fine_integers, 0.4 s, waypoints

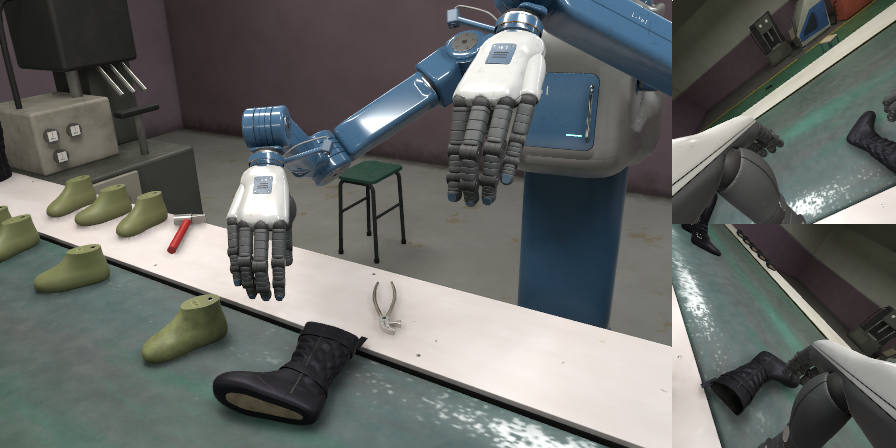R 882 -318 159, 2 3 -100, 89 45 3, 119, tips 21 -3 176, 30 136 178, 6 137 178, -18 137 173, -40 138 150. L 853 46 385, 0 0 -100, -100 0 0, 136, tips 21 15 175, 30 -148 177, 6 -149 178, -18 -150 173, -40 -147 146. Camera 1686 324 671, -78 -50 -38, -52 85 -6
88243,-31800,15853,16470,26680,552,11869,2134,-350,17637,2971,13640,17829,573,13660,17788,-1771,13743,17266,-3952,13800,15014,85346,4573,38517,-22201,22209,50,13630,2149,1549,17529,2989,-14850,17696,570,-14905,17790,-1774,-14991,17261,-3979,-14711,14581

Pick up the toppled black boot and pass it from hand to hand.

102337,-23623,11212,13578,27938,1062,11849,2150,-283,17672,2974,13657,17827,570,13679,17788,-1775,13724,17268,-3941,13786,15019,85357,4616,38507,-22206,22222,25,13630,2149,1549,17529,2989,-14850,17696,569,-14905,17790,-1773,-14991,17261,-3979,-14711,14581
